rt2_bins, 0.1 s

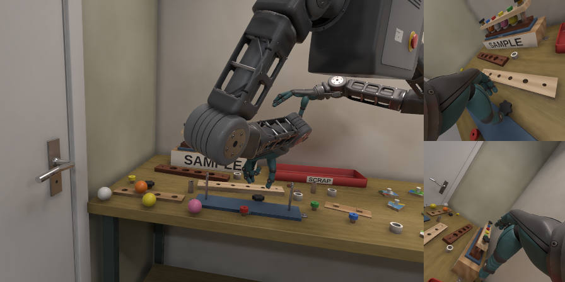R 355 -263 1135, 38 32 -87, 67 55 50, 96, tips 15 -12 123, 21 106 124, 4 106 125, -13 107 122. L 234 48 934, 0 0 -100, -99 -11 0, 49, tips 15 -15 124, 23 -78 125, 6 -79 125, -10 -40 66. Base. Camera -300 793 1263, 70 -68 -22, -68 -73 6

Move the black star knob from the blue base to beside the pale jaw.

0 128 128 128 128 128 128 0 128 128 128 128 128 128 128 128 128 128 128 128 128 128 123 128 128 132 125 128 128 128 128 128 128 128 128 128 128 128 128 128 128 128
